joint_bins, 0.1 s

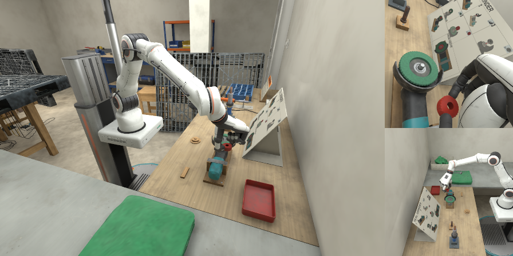R joints 26 31 84 21 74 -120, 669 -148 129, 2 -1 -100, 60 80 1, 19, tips 24 38 154, 24 92 157, 9 63 89, -14 60 80, -31 59 72. Torso joints 437. Base. Camera 721 -778 590, -28 82 -50, 95 31 -2

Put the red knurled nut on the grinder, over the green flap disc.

122 123 135 129 127 126 7 128 128 128 128 128 128 128 128 128 128 128 128 128 128 128 128 128 128 128
